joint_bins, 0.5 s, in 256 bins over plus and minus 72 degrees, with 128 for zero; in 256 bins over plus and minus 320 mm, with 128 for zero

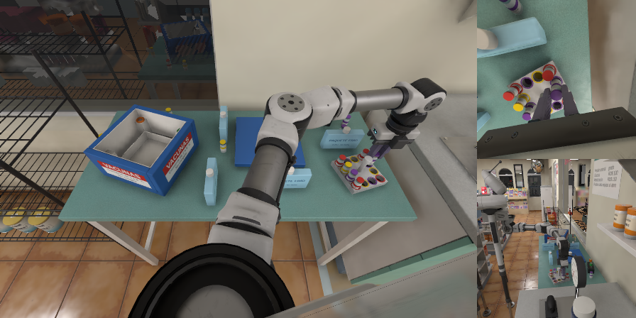R joints 29 92 93 66 86 88 99, 536 -568 72, -1 0 -100, -24 -97 0, 20. Torso joints 614. Base. Head -16 52. Camera 243 -20 598, 59 -17 -79, -27 -96 0

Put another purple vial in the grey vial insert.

128 127 128 128 128 127 128 29 128 128 128 128 128 128
